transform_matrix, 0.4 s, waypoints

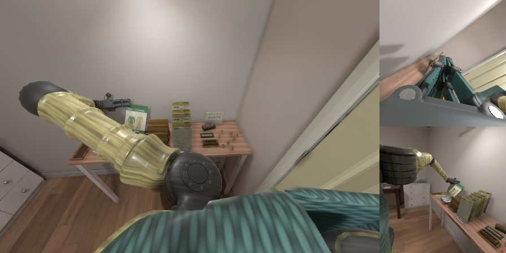R 555 -819 260, -96 -30 0, -24 76 61, 0. Head -85 41. Camera 58 -85 714, 7 -75 -66, -100 -9 0
matrix: 0.179 -0.236 -0.955 0.555 -0.583 0.757 -0.296 -0.819 0.792 0.610 -0.002 0.260; gripper: 0.000
head: -1.482 0.716

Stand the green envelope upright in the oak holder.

matrix: 0.126 -0.168 -0.978 0.518 -0.276 0.941 -0.197 -0.796 0.953 0.294 0.072 0.302
head: -1.479 0.716
